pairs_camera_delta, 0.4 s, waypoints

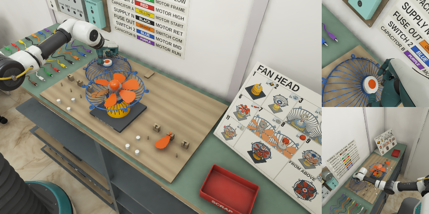R -243 -210 1105, -1 69 72, 44 -64 63, 30, tips 16 16 107, 16 78 107, 6 43 71, -10 40 63, -22 40 57. Base. Camera 731, 1 -69 -72

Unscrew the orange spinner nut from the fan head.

position x=+7 y=-6 z=-28 rotation rx=+0.1 ry=+0.2 rz=+1.0 grip=+1 thumb thumb_x=+0 thumb_y=+0 thumb_z=+0 index index_x=+0 index_y=-1 index_z=+0 middle middle_x=+0 middle_y=+0 middle_z=+3 ring ring_x=+0 ring_y=+0 ring_z=+3 little little_x=+0 little_y=+0 little_z=+2 | base forward=+0 left=+0 turn_left=+0.0
